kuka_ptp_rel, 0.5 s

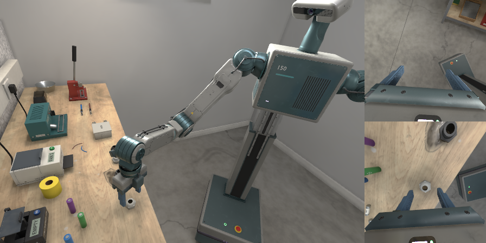R joints 34 29 73 26 -106 -84, 642 -500 56, 5 0 -100, -96 26 -5, 62. L joints -8 109 134 -91 57 18, 422 387 265, 25 -8 -96, -50 -86 -6, 110. Torso joints 834. Camera 989 -265 644, -82 -20 -53, -31 94 12

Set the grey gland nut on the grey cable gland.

R: PTP_REL {A1 0.89, A2 -0.28, A3 -1.56, A4 -0.46, A5 -0.45, A6 -0.83}
L: PTP_REL {A1 -0.19, A2 0.24, A3 -0.09, A4 0.08, A5 -0.29, A6 -0.03}
